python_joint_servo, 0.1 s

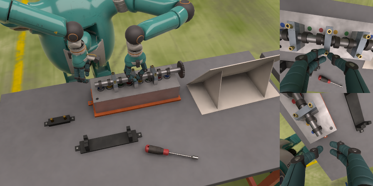R joints 145 48 -114 117 128 -59 110, 348 -45 213, 0 0 -100, 82 -57 0, 16, tips 0 -17 145, 12 17 147, -12 17 147. L joints 89 64 -60 117 -82 97 159, 401 165 174, -1 0 -100, 8 100 0, 3, tips 0 11 146, 12 -11 147, -12 -7 146. Torso joints 471. Base. Camera 1097 -94 991, -58 23 -78, 38 92 -1
right.servo_j([2.526, 0.833, -1.984, 2.042, 2.243, -1.036, 1.927])
right.gripper.move(0.016)
right.move_thumb(0.000, -0.017, 0.145)
right.move_index(0.012, 0.017, 0.147)
right.move_middle(-0.012, 0.017, 0.147)
left.servo_j([1.557, 1.110, -1.045, 2.039, -1.429, 1.689, 2.770])
left.gripper.move(0.003)
left.move_thumb(0.000, 0.011, 0.146)
left.move_index(0.012, -0.011, 0.147)
left.move_middle(-0.012, -0.007, 0.146)
torso.move(0.471)
base.move(0.000, 0.000, 0.000)

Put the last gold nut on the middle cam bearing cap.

right.gripper.move(0.017)
right.move_index(0.012, 0.016, 0.147)
right.move_middle(-0.012, 0.016, 0.147)
left.servo_j([1.553, 1.102, -1.036, 2.045, -1.440, 1.698, 2.581])
left.gripper.move(0.000)
left.move_thumb(0.000, 0.007, 0.145)
left.move_index(0.012, -0.007, 0.146)
left.move_middle(-0.012, -0.006, 0.146)
